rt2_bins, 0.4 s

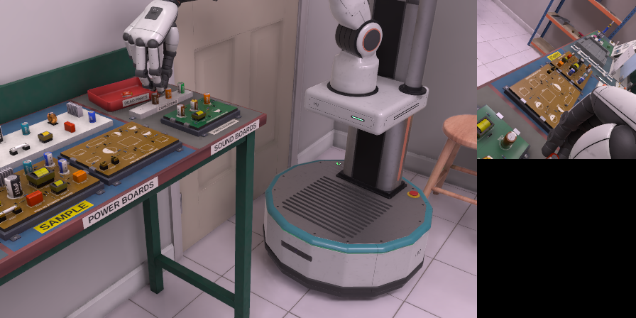R 784 -109 905, 2 2 -100, 96 28 3, 4, tips 22 55 176, 34 81 178, 8 79 177, -14 60 80, -31 59 73. Camera 1552 881 1377, -64 -60 -48, -69 72 1

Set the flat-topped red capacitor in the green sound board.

0 106 154 128 127 128 55 255 128 128 128 128 128 128 128 128 128 128 128 128 128 128 128
